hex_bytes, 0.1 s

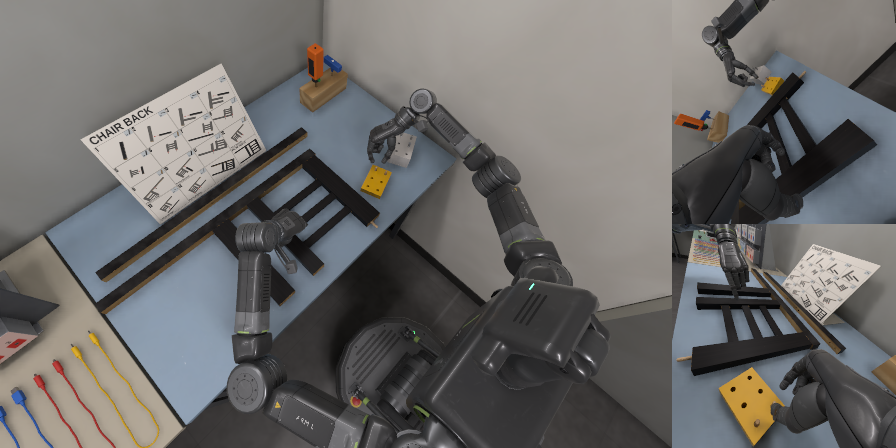R 198 855 643, 0 94 -35, -100 0 -1, 11, tips 15 28 125, 15 65 125, 6 44 74, -10 40 66, -21 39 59. L -73 868 365, -12 98 13, -71 0 -70, 40, tips 15 -9 124, 15 -85 125, 6 -44 75, -10 -40 67, -21 -39 60. Base. Camera 930, 6 90 43, 100 -7 0

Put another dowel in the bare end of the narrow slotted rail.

7EE803836800800800E22800800800800800800800800800800800800800800800800800800800800800955800800800800800800800800800800800800800800800800800800
